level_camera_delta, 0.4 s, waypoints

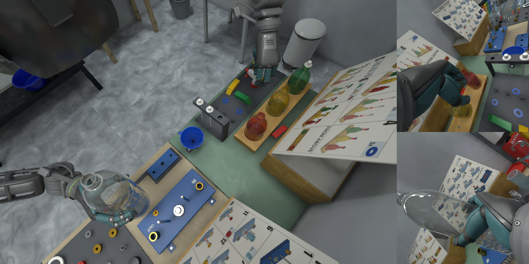R -227 472 49, 96 -9 26, 27 7 -96, 74, tips 12 3 124, 21 92 125, 4 92 125, -12 95 121. L 149 496 416, 1 100 -3, -7 3 100, 30, tips 15 -25 124, 24 -70 125, 6 -70 125, -10 -40 66. Base. Camera 710, -8 91 41, 100 9 0

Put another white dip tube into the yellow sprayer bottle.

R500499500500500500485t503523499i500486501m501492500r500498500 L409500459502503500500t500500500m500500500r500500499 B500500500
